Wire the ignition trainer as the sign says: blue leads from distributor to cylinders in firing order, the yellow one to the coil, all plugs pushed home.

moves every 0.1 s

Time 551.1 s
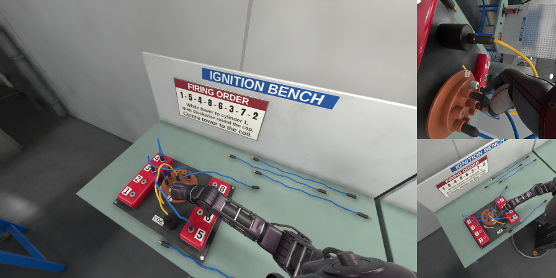C545 R469653332482565574403500477008t510524604i513554606m506537553r491536547l482535542e554622271

R499493500
Rt501500500m500499504r500500503l500499503
Rt502500500m500500505r500499503
Ri499500500m500499503r500498506l500498505
Rm500500505r500499503l500499502
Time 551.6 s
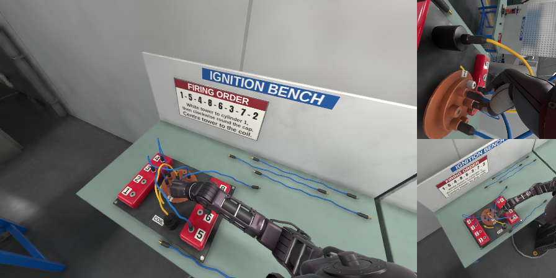C545 R469651332483567572403500477008t512524604i513554606m506537557r492535550l482534546e554622272

Rl500500501
Rm500500504r500500502l501500501
hold
hold
R499499500r500500502l500500501
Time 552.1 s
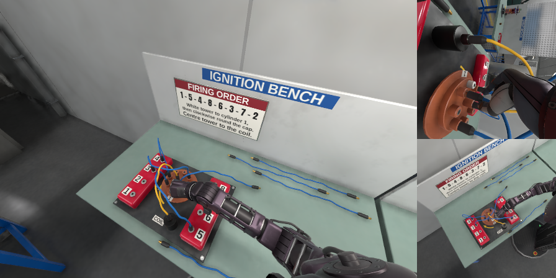C545 R469651332483567572403500477008t512525604i513554606m506536562r492534554l482533548e554622272

Rt501504501i501493500l500500502
R500500501
R500502500t501504500i501493499
R500503500t500506499i501493499
R500504500500500499500i501495498
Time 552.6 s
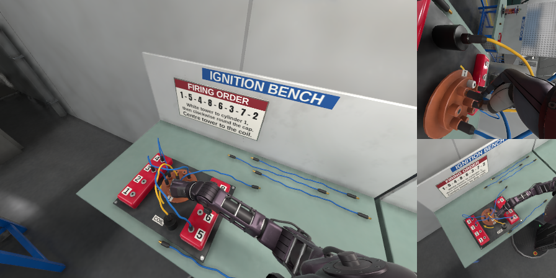C545 R469651332483567572403500477002t512528605i513548606m506536562r492534555l482533550e554622272

R499504500500500497500t502509497i502490496m500500499r500500498l500500499
R498504500500500496500t503514495i503485494m500500497l501500498
R498503499500500497500t503516494i503484493r500500497
Rm500500497l501500498
Rt502515495m500500497r500500498l500500498
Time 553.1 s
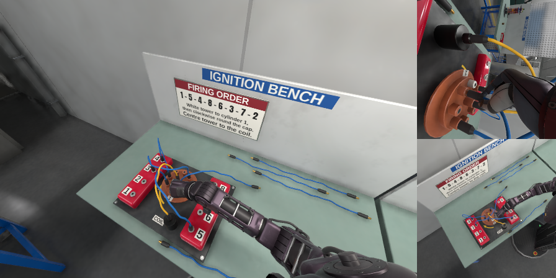C545 R469651332485567573403503477000t512529604i514547605m506536559r492534553l483533548e553622273

Rr500500498l500500498
hold
Ri502485494m500500497r500500498l500501498
hold
Rr500500498l500501498
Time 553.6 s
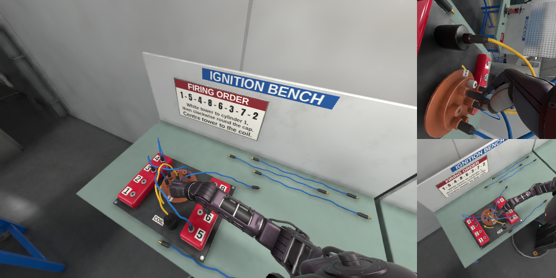C545 R469651332485567573403503477000t512529604i513547605m506537555r492534550l482534545e553622272

hold
R499504500499500498500t503520492i504480491m500501499r500501499l500501499
R498506501498500495500t505530485i506471483
R498510501498500493500t506532483i507469481r500501499
R500515501
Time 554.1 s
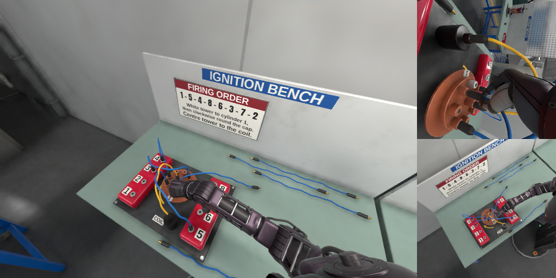C545 R468652333487568572403507477000t511530604i513547605m506537553r492535548l482535543e552622274

R503519501r500501499
R504519501498500498500t507530484i507468481
Rm500500499
R502510501
R500507500t507529485i507468481
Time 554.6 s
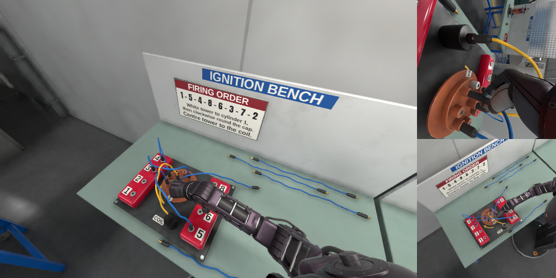C545 R468654333488568572403507477000t509531603i513548606m506538553r492536547l482535543e551622275

R498503500t505519492i504479490m500500502r500499501l500500501
R498501500t504503499i501498498m499499506r500498506l500499503
Rt502493501i499508500r500499505l501498505
R499501499t502492501i499510500m500500507l500499503
R499501499t502492500i499510500r500500502
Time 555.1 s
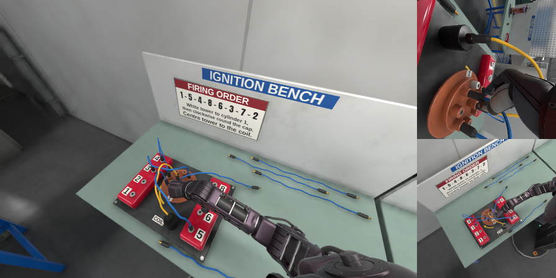C545 R468653332489569571403509477007t512525604i513553605m505537559r492534552l482533547e551622274

Rt501496500i499504500m500500503l500500501
Rt500498500i500502500r500500502
R508493493500503500500t500498500i500502500r500500502l501499502
R520485485500506501500l500500501
R536483482499511502500l500500501e525505470
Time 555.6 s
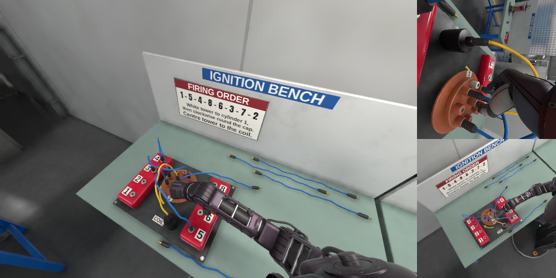C546 R472651330491570571402508480015t513520604i513559605m505537562r492534555l482533549e554622271

R548486485498515503500l500500501e530503464
R555491490498518503500
R558494494499519503500
R558497496499519503500
R557499497498519503500
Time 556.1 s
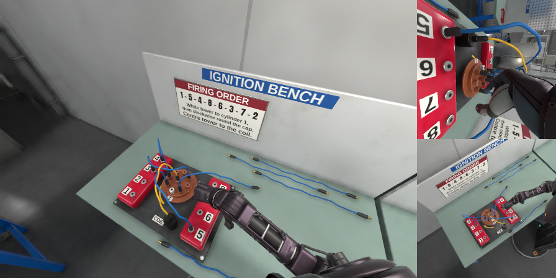C545 R498646325507572569400502508016t513519604i513559605m505537562r492534555l482533550e569621254

R557501498498520503500
R557502499498521503500e518491464
R557503500498521503500e515491466
R557504500498520503500e513490469
R558505501498520502500e512490473
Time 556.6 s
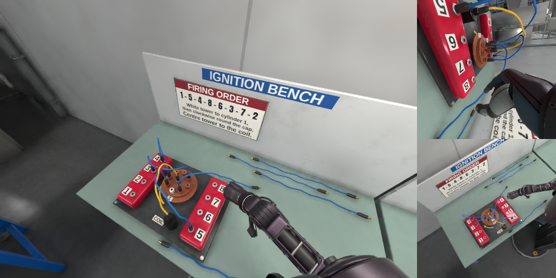C545 R527647325525575561409497541016t513519604i513559605m505537562r492534555l482533550e579617238

R559504502498520502500
R558504503498520502500
R558503504498520502500
R558503504498520502500
R558503504498519502500
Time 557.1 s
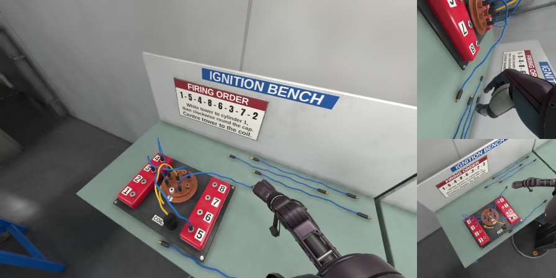C545 R557649326540579547427496568016t513519604i513559605m505537562r492534555l482533550e584612230

R558503504498519503500
R558502505498519502500
R558503505497519502500
R557503505497519502500
R558503505497519503500
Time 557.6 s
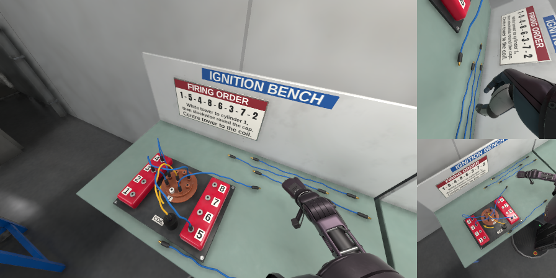C545 R583650327548582532450496586016t513519604i513559605m505537562r492534555l482533550e588608229

R558503505497518503500
R558504505497518503500
R558504505498518503500
R558505505498517503500
R559506504498516503500e509494522
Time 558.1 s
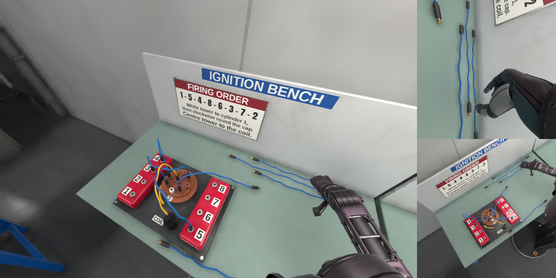C545 R615653329549586511481498598016t513519604i513559605m505537562r492534555l482533550e592605236

R557507503498513502500e510492523
R553506502498510501500
R537504501
R517501500500502500500
hold
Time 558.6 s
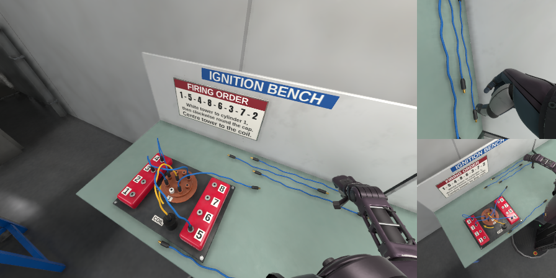C545 R637656329547588502495500600016t513519604i513559605m505537562r492534555l482533550e597601244

R498499500
hold
hold
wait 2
R498499500
R497500500
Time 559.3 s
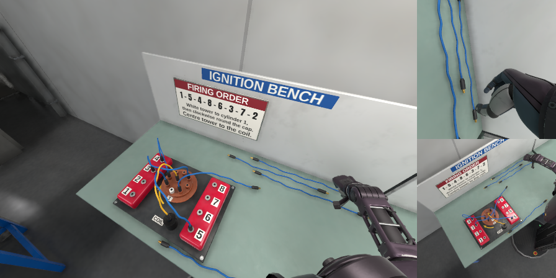C545 R637656330548588502495500600016t513519604i513559605m505537562r492534555l482533550e597601245

hold
hold
R499499501
hold
B500501500
B503507500
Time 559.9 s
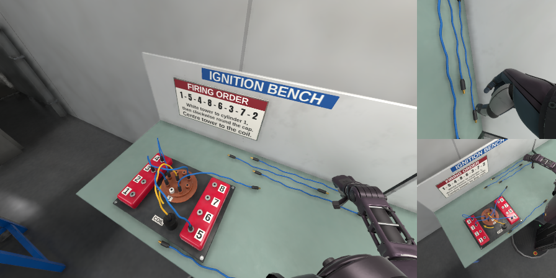C545 R637656330547588502495500600016t513519604i513559605m505537562r492534555l482533550e597601245

B507516500
B512527500
B516536501
B520545501
B523551501
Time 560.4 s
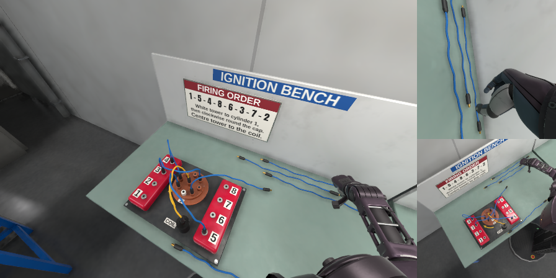C545 R636656330547588502495500600016t513519604i513559605m505537562r492534555l482533550e596601245

B525557501
B526560501
B527561501
B527561501
B526559501
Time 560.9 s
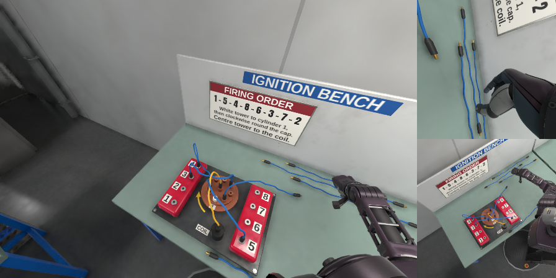C545 R637656330548588502495500600016t513519604i513559605m505537562r492534555l482533550e597601245

B524556501
B522550501
R500500499 B519542501
B515534500
B511525500
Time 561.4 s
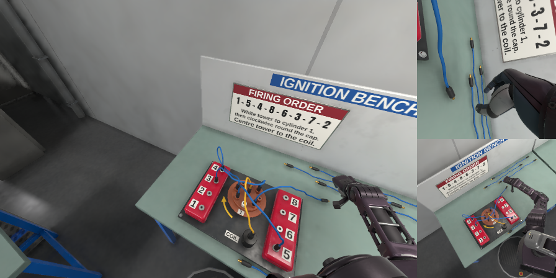C545 R637656330548588502495500600016t513519604i513559605m505537562r492534555l482533550e598601245

B506515500
hold
hold
hold
hold
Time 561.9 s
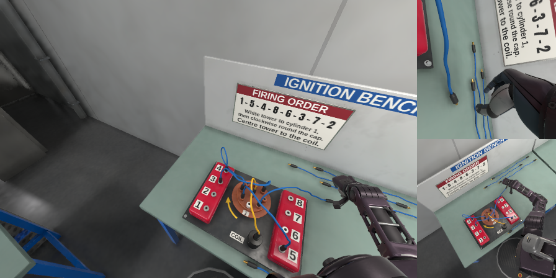C545 R637656330547588502495500600016t513519604i513559605m505537562r492534555l482533550e596601245

hold
hold
hold
hold
hold
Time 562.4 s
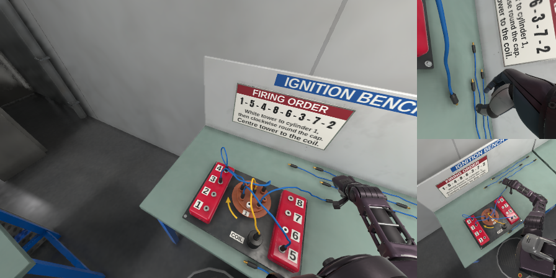C545 R637656330548588502495500600016t513519604i513559605m505537562r492534555l482533550e597601245

hold
R496509499500500498500
R494520499500501497500
R495526499500501497500
R498524500
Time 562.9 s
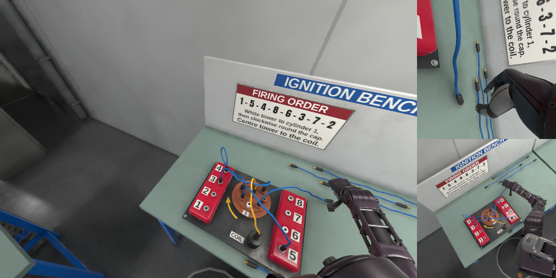C545 R636662330550587502496500600016t513519604i513559605m505537562r492534555l482533550e593605246

R499515500
R499506500
R499500500
hold
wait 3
R500499500
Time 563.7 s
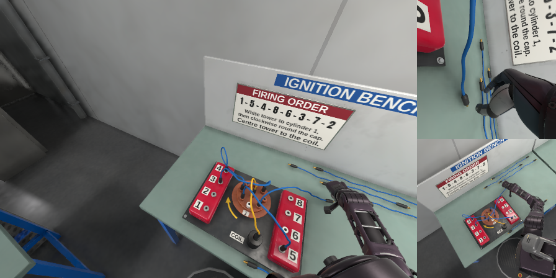C545 R636666329550586502496500600016t513519604i513559605m505537562r492534555l482533550e592606247

hold
hold
hold
R500512500500500499500t500503500i500498500
R502524501500500498500t501511498i501490498m500500499r500500498l500500499
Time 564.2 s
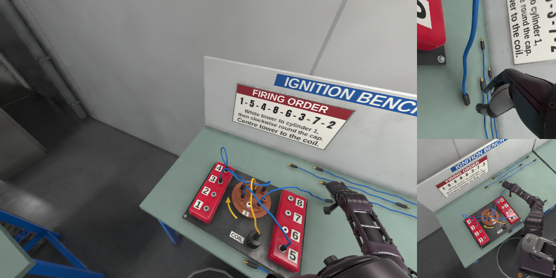C545 R636669330551586502496500600014t513521604i513558605m505537562r492534555l482533550e592606248

R502530501t500504499i500497499m500500501r499500500l501500500
R502526501t500498501i500502501m500500501l501500500
R501520500500500499500r500500501
R501514499
R499508499
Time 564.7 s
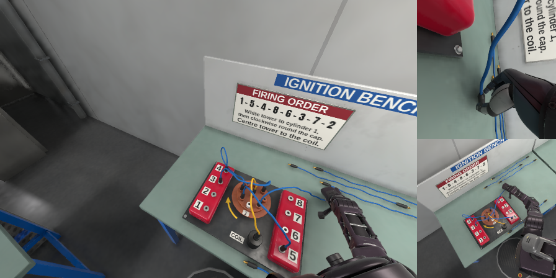C545 R638679330552585502496500600013t513521605i513558606m505537563r492534555l483533550e589608255

hold
hold
R499499500
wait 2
Rt500507500i500494500
hold
Rt500507500i500494500
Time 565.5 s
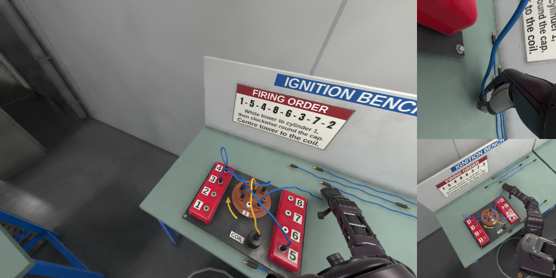C545 R638680330552585502496500600007t513525605i513554606m505537563r492534555l483533550e588608256

Rt500506500i500493500
Rt500503499i500497499
Rt501511496i502488496m500500498r500500499l500500499
Rt502521491i504480491m500500497r500500497l500500498
Rt503526488i505476488
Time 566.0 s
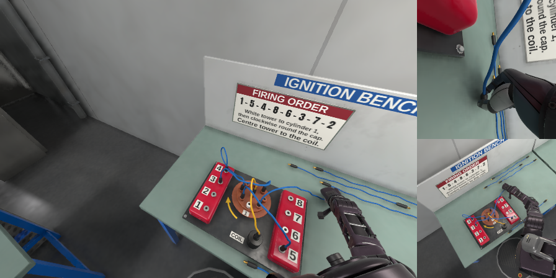C545 R638680330552585502496500600002t513529605i515551606m505537561r492534554l482533549e588608256

Ri503476488m500500497l500500498
Ri502475488m500500497r500500498l501500498
Rt506524489r500500498
Rm500500497r500500498l500500498
hold
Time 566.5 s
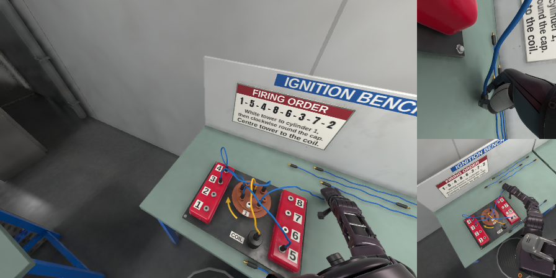C545 R638680330552585502496500600001t512529604i513551605m505537557r492534551l483533546e588608256

Rm500500497r500500498l500500498
hold
hold
Rt502513496i502487496
Rt499500500i500499500m500500501r500500501l500500501
